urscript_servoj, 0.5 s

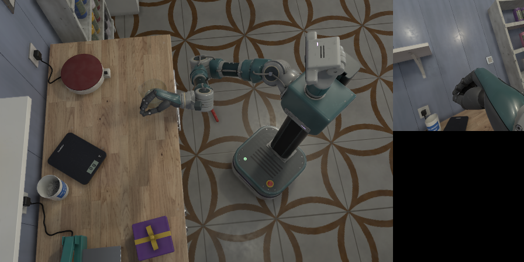R joints 44 55 -19 127 -8 -89 105, 572 -359 1268, 95 -13 -30, 5 -85 52, 0, tips 15 44 124, 21 54 125, 4 51 126, -12 51 122, -28 53 109. Torso joints 694. Camera 760 137 2388, -23 -26 -94, -74 67 -1
servoj([0.7644, 0.9686, -0.3244, 2.2104, -0.1461, -1.5488, 1.8284])
rq_move(255)
set_thumb([0.015, 0.044, 0.124])
set_index([0.021, 0.054, 0.125])
set_middle([0.004, 0.051, 0.126])
set_ring([-0.012, 0.051, 0.122])
set_little([-0.028, 0.053, 0.109])
set_torso([0.694])

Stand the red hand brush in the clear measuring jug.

servoj([0.5917, 1.1425, -0.0343, 2.3327, 0.3348, -1.5983, 1.7996])
rq_move(116)
set_thumb([0.015, 0.012, 0.124])
set_index([0.021, 0.081, 0.125])
set_middle([0.004, 0.080, 0.125])
set_ring([-0.012, 0.078, 0.122])
set_little([-0.028, 0.082, 0.110])
